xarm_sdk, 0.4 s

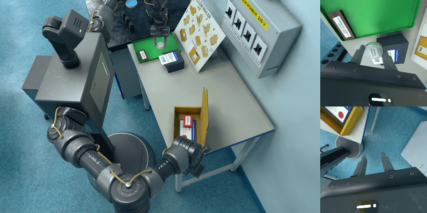R 526 -283 1091, 1 13 -99, 83 -55 -7, 40. L 328 528 1004, -1 -21 -98, 100 -7 0, 51. Base. Camera 484 -594 2121, -9 51 -86, 99 9 -5
right.set_servo_cartesian([526.3, -283.5, 1091.2, -176.2, -6.4, 56.1])
right.set_gripper_position(312)
left.set_servo_cartesian([327.5, 527.6, 1004.2, 180.0, 11.9, 86.2])
left.set_gripper_position(396)
base.move(0.0, 0.0, 0.0)

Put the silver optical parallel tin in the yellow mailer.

right.set_servo_cartesian([527.3, -283.9, 1090.6, -176.2, -6.4, 56.1])
left.set_servo_cartesian([423.7, 441.2, 1003.1, 179.9, 12.0, 87.1])
left.set_gripper_position(367)
